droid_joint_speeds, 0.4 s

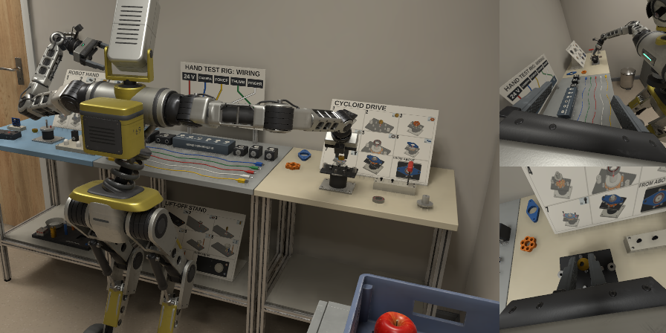R joints 63 102 -77 75 -55 46 -42, 393 -657 127, 65 3 -76, 4 -100 -1, 21. L joints 33 67 18 104 -41 91 -59, 340 291 404, 19 -94 -28, -90 -6 -43, 110. Torso joints 361. Base. Camera -1338 -905 704, 89 31 -35, 34 -94 3

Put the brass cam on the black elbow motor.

[0.08, -0.21, -0.09, -0.57, 0.43, 0.58, -1.02, 1.00, -0.01, 0.00, 0.01, 0.00, 0.00, 0.00, 0.00, 0.00, 0.000, 0.000, 0.000, 0.000]
